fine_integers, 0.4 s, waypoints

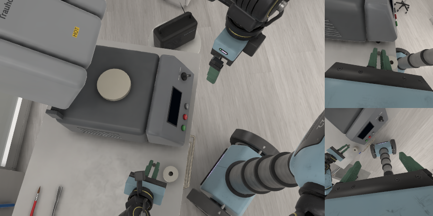R 356 22 439, 0 0 -100, 0 -100 0, 110. L 366 289 113, 28 -71 -65, -93 -36 -1, 11. Camera 286 340 963, 20 -25 -95, -78 -62 0
35590,2236,43865,-31412,1,18,11000,36623,28912,11287,20519,-14113,9620,1105

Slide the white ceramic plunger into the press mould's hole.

35615,2228,43853,-31413,-1,11,11000,31093,27284,10685,20091,-14496,9415,0
